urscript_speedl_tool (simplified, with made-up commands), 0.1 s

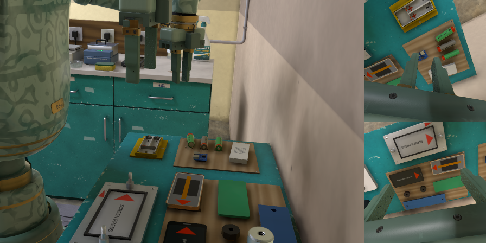R -62 128 635, 0 100 0, 15 0 99, 110. L 6 207 932, 0 100 0, 72 0 69, 22. Base. Camera 406, 2 33 94, 100 -5 0

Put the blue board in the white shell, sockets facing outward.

right: speedl(in_tool([0.000, 0.000, 0.000, 0.00, 0.00, 0.00]), a=5)
right: rq_move(0)
left: speedl(in_tool([-0.053, 0.030, 0.071, -0.05, 0.02, 1.83]), a=5)
left: rq_move(203)
set_base([0.000, 0.000, 0.00])
